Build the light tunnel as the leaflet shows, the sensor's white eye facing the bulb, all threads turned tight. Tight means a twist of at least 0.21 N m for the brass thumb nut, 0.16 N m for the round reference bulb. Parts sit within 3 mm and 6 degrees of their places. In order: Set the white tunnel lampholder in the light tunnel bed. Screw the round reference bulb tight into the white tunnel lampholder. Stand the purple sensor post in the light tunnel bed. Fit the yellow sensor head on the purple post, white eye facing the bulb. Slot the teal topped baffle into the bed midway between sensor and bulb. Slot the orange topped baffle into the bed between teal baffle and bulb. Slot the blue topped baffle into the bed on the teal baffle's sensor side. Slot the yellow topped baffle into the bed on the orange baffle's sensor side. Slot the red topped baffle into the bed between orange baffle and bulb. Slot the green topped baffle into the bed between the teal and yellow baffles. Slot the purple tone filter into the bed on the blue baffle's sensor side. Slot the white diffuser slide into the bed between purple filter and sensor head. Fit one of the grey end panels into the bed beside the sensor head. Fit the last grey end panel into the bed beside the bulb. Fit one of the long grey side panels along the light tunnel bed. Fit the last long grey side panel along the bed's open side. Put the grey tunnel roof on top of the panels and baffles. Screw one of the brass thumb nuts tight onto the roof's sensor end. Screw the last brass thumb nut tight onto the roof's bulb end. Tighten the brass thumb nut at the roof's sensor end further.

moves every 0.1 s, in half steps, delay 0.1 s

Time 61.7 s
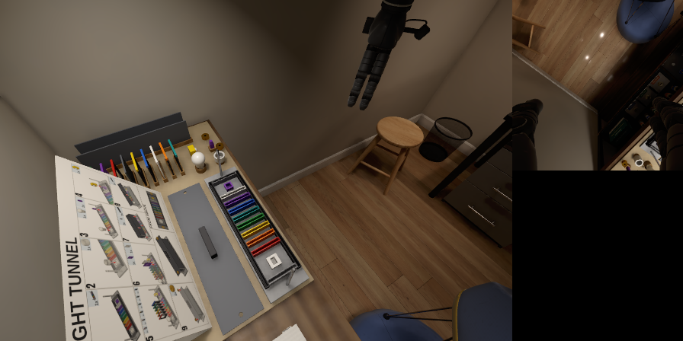C551 R579587397500600500456500410152t500408677i515590678m485590678e689500374

R501498497
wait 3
Re500498511
hold
Re501494515
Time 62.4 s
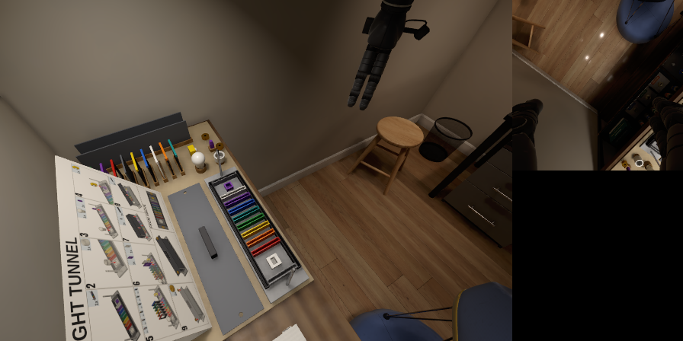C551 R579587397501600500456500410152t500408677i515590678m485590678e689500375

hold
Re502494516
Re502494518
Re502490518
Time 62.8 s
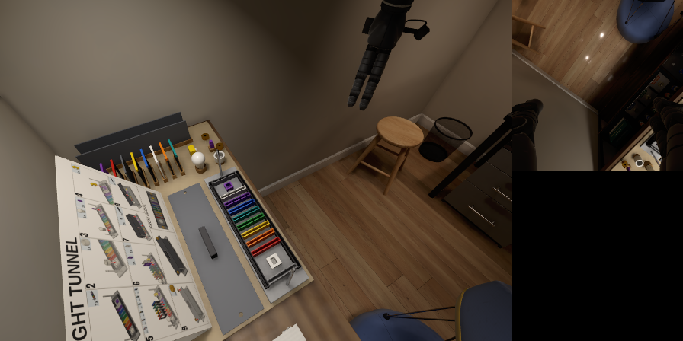C551 R579587397501600500456501410152t500408677i515590678m485590678e689498377

Re501490519
Re501488519
R501498496e501488521
Re502488523
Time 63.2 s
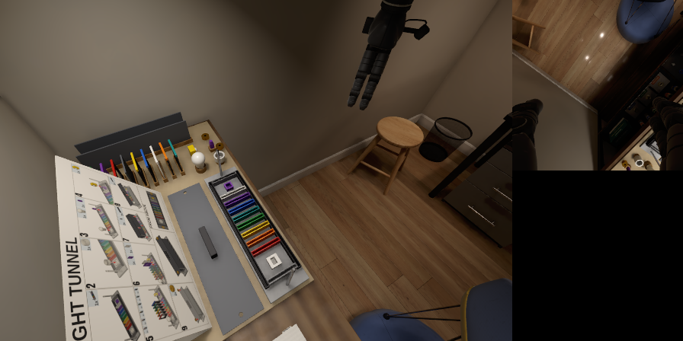C551 R579587397501600500456501410152t500408677i515590678m485590678e689495380

Re502488523
Re500486523
Re500484523
Re500482523
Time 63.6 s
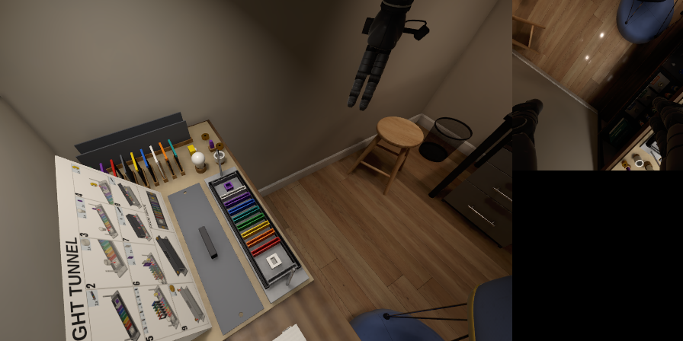C551 R579587397501600500456500410152t500408677i515590678m485590678e689491383

Re500484523
Re500484523
Re498482524
Re498480524
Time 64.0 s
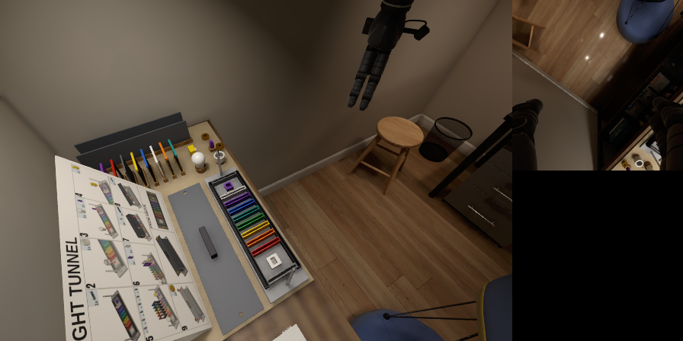C551 R579587397501600500456501410152t500408677i515590678m485590678e689486387

Re498480524
Re497480522
Re497482522
Re497482522
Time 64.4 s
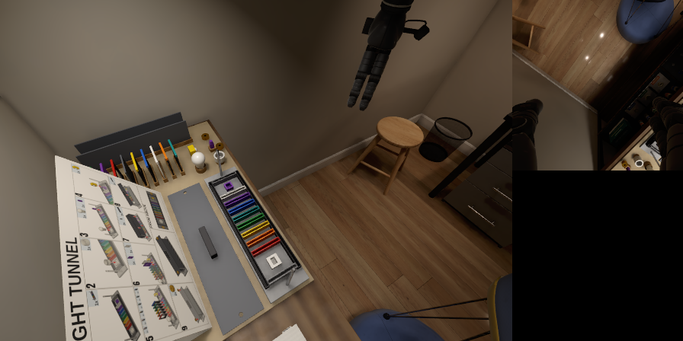C551 R579587397501600500456501410152t500408677i515590678m485590678e688481391

R501496496e497482522
Re495482521
Re495482521
R501496497e495480521
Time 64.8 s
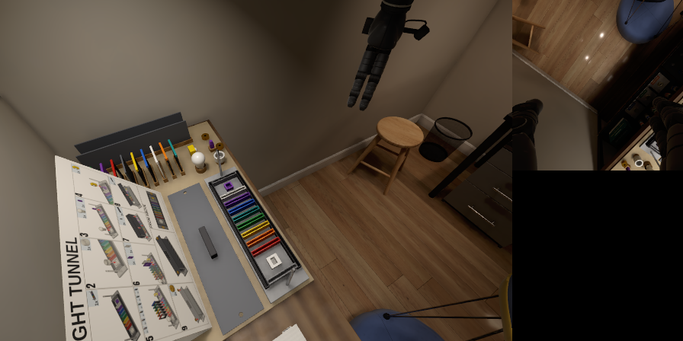C551 R579587397501600500456500410152t500408677i515590678m485590678e687476395

Re495480521
Re494480519
Re494482519
Re494482519
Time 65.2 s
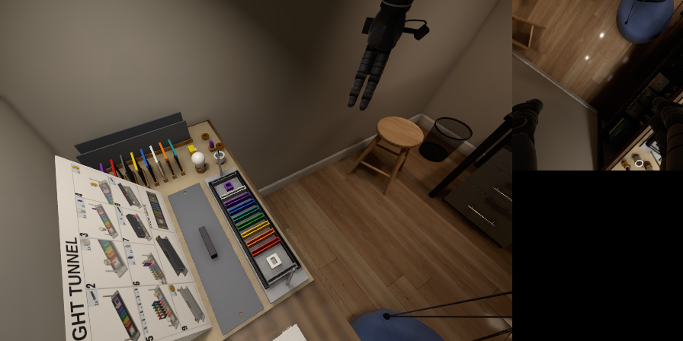C551 R579587397501600500456500410152t500408677i515590678m485590678e685471398

Re494482519
Re494482517
Re494482517
Re494482517
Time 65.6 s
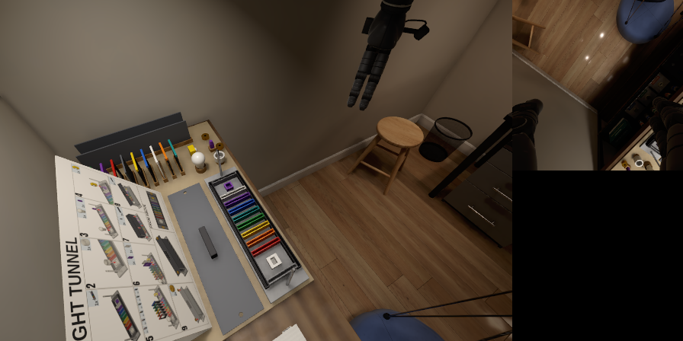C551 R579587397501600500456501410152t500408677i515590678m485590678e683466401

Re492482518
R501496496e492482518
Re492482518
Re491482516
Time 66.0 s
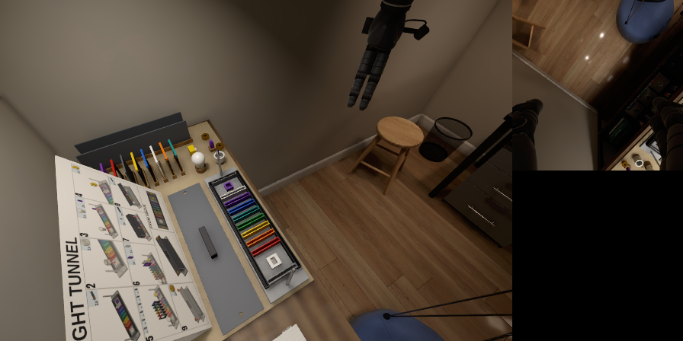C551 R579587397501600500456501410152t500408677i515590678m485590678e681461404

Re491482516
Re491482516
R501494497e491482516
Re491482516
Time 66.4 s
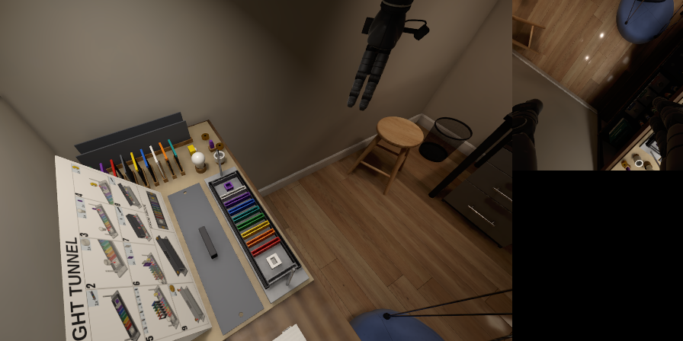C551 R579587397501600500456501410152t500408677i515590678m485590678e678455407

Re491482516
Re490484514
Re492486514
Re493490511
